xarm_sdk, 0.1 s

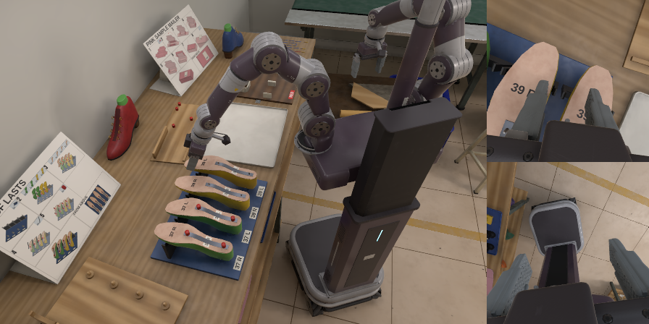R 321 -135 1111, 0 0 -100, 0 -100 0, 94. L 126 614 1019, 10 35 -93, 95 -30 -2, 46. Base. Camera -734 604 1946, 65 -13 -75, -25 -97 -4
right.set_servo_cartesian([321.1, -134.8, 1110.6, 179.9, 0.0, 0.0])
right.set_gripper_position(850)
left.set_servo_cartesian([126.2, 614.1, 1019.3, -179.0, -21.5, 72.2])
left.set_gripper_position(417)
base.move(0.0, 0.0, 0.0)

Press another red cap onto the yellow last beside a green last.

right.set_servo_cartesian([321.1, -135.0, 1110.5, 179.9, 0.1, 0.0])
left.set_servo_cartesian([195.3, 607.5, 1014.3, -179.8, -21.5, 65.0])
